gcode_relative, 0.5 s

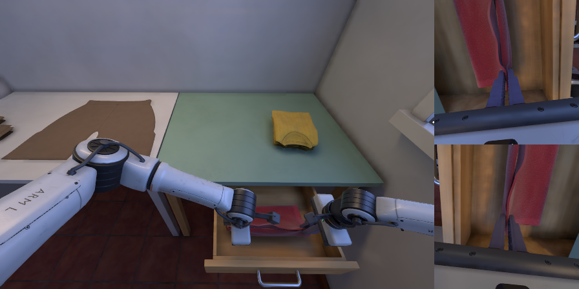R 372 -291 738, 13 6 -99, 99 4 13, 8. L 362 -55 738, 14 -5 -99, -99 -4 -14, 8. Base. Head 3 45. Camera 151 4 1362, 70 4 -71, 5 -100 0

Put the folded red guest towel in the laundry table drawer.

T1 G91 G1 X-11.5 Y-0.4 Z-22.1 A0.0 B0.5 C0.1 S6.9
T2 G91 G1 X-11.9 Y-0.7 Z-22.3 A0.0 B0.6 C0.1 S3.5
